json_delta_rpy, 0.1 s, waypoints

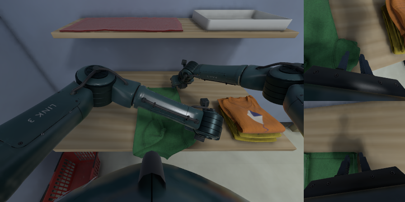R 688 -150 812, 54 11 -84, 21 -98 1, 28. L 378 -199 817, 44 -24 -86, -44 -90 3, 31. Base. Head 0 45. Camera 111 0 1259, 71 0 -71, 0 -100 0

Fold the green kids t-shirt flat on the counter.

{"right": {"position": {"x": 3.0, "y": 0.0, "z": -3.8}, "rotation": {"roll": -0.5, "pitch": 0.4, "yaw": 0.0}}, "left": {"position": {"x": 0.9, "y": -1.2, "z": -7.9}}, "base": {"forward": 0.0, "left": -0.1, "turn_left": 0.0}, "head": {"pan": 0.1, "tilt": -0.2}}
